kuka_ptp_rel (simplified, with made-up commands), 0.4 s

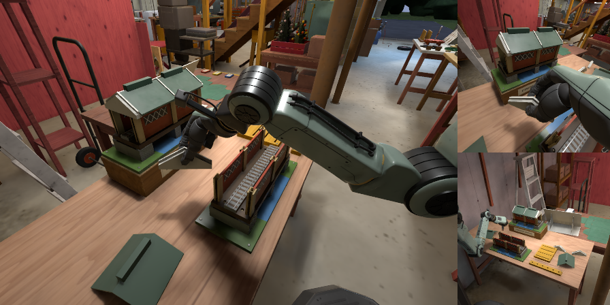R joints -72 15 104 -29 -84 79, 351 556 191, 2 48 -88, 100 -5 0, 13, tips 20 39 149, 31 73 149, 8 71 150, -13 51 67. Torso joints 738. Base. Camera -82 532 508, 79 -15 -59, -17 -98 2

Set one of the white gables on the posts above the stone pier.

PTP_REL {A1 0.19, A2 -3.84, A3 11.98, A4 -8.64, A5 -13.87, A6 5.71}
GRIP(0.0)
